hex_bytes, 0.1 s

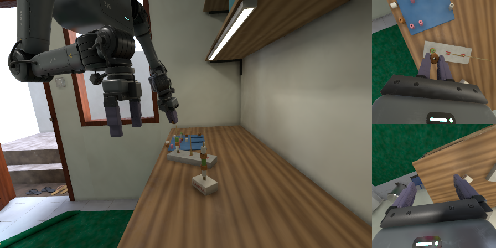R -164 96 447, 0 100 0, 19 0 98, 94. L -76 168 881, 19 93 32, 85 0 -52, 21. Base. Camera 394, -1 21 98, 100 6 0

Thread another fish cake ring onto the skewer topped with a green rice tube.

800800800800800800000827801822800800800CB0800800800
